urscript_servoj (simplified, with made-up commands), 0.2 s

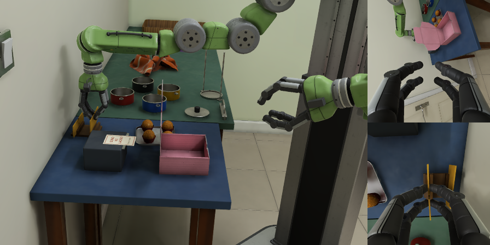R joints 33 34 44 16 37 -113 46, 561 -514 71, 0 0 -100, 73 -68 1, 0, tips 18 -6 146, 18 7 146, -18 7 146, -18 -6 146. L joints 25 -28 85 65 124 -138 -10, 480 128 301, 28 -86 -42, -13 40 -91, 23, tips 18 20 147, 18 -19 146, -18 -19 146, -18 20 146. Torso joints 703. Base. Camera 1209 648 652, -61 -67 -42, -75 65 5
right: servoj([0.5819, 0.5853, 0.7609, 0.2710, 0.6418, -1.9650, 0.8095])
right: rq_move(255)
right: set_thumb([0.018, -0.006, 0.146])
right: set_index([0.018, 0.007, 0.146])
right: set_middle([-0.018, 0.007, 0.146])
right: set_ring([-0.018, -0.006, 0.146])
left: servoj([0.4276, -0.4948, 1.4800, 1.1376, 2.1602, -2.4046, -0.1830])
left: rq_move(208)
left: set_thumb([0.018, 0.020, 0.147])
left: set_index([0.018, -0.019, 0.146])
left: set_middle([-0.018, -0.019, 0.146])
left: set_ring([-0.018, 0.020, 0.146])
set_torso([0.703])
set_base([0.000, 0.000, 0.0000])

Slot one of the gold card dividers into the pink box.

right: servoj([0.5347, 0.5188, 0.8843, 0.3097, 0.7133, -2.0847, 0.9050])
right: set_thumb([0.018, 0.010, 0.137])
right: set_index([0.018, -0.017, 0.133])
right: set_middle([-0.018, -0.016, 0.133])
right: set_ring([-0.018, 0.017, 0.133])
left: servoj([0.4281, -0.4963, 1.4725, 1.1388, 2.1554, -2.4012, -0.1925])
left: set_index([0.018, -0.020, 0.146])
left: set_middle([-0.018, -0.020, 0.146])
set_torso([0.706])
set_base([0.000, 0.000, 0.0003])
